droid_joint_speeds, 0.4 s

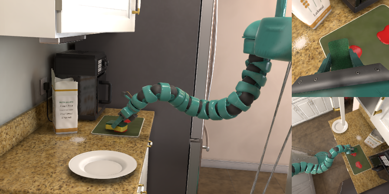R joints -34 10 29 24 30 -32 -136, 765 -114 44, 64 -15 -76, -22 -97 0, 52. Torso joints 723. Camera 370 1427 545, 16 -96 -22, -98 -17 5

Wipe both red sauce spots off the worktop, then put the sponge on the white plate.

[0.00, -0.02, -0.01, -0.01, -0.01, 0.03, 0.01, 0.54, 0.000]
